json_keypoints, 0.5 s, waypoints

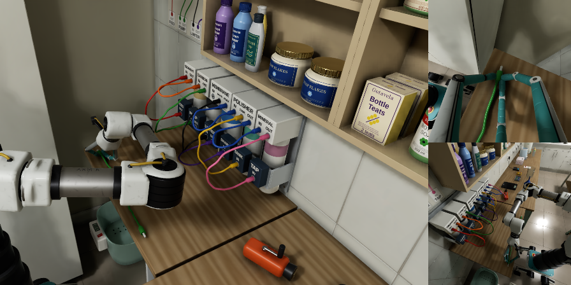R 419 185 13, -3 63 -77, 99 -10 -12, 8, tips 0 -15 197, 7 6 196, 1 7 193. Base. Camera 126 -899 780, 51 67 -54, 82 -57 8
{"arm": {"points": [422.4, 108.5, 105.9, 405.3, 185.9, 14.8, 432.7, 183.3, 11.6], "thumb": [0.0, -14.6, 196.9], "index": [7.4, 5.6, 196.1], "middle": [0.9, 6.7, 192.9]}, "base": [0.0, 0.0, 0.000]}

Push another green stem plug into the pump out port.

{"arm": {"points": [466.7, 66.3, 144.8, 465.9, 148.8, 56.1, 495.7, 135.3, 49.5], "thumb": [0.0, 6.4, 189.9], "index": [-14.6, -8.3, 185.1], "middle": [13.0, -9.2, 184.9]}, "base": [0.2, -0.1, 0.000]}
